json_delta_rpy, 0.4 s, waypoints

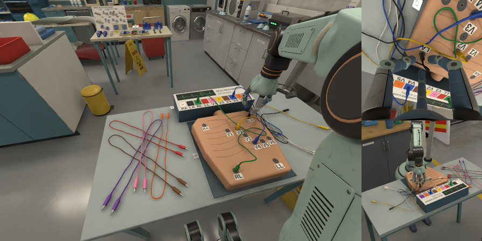R 435 -201 112, 0 1 -100, 5 100 1, 30, tips 0 -23 146, 20 11 147, -20 12 147. Base. Head -13 46. Camera 80 192 484, 68 -16 -72, -22 -97 0

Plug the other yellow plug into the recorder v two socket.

{"arm": {"position": {"x": -0.7, "y": -6.0, "z": 22.3}, "rotation": {"roll": 0.0, "pitch": -0.1, "yaw": 22.6}, "thumb": {"thumb_x": 0.0, "thumb_y": 0.2, "thumb_z": -0.1}, "index": {"index_x": -0.1, "index_y": -0.2, "index_z": 0.0}, "middle": {"middle_x": -0.5, "middle_y": -0.2, "middle_z": -0.4}}, "head": {"pan": 0.1, "tilt": 0.0}}
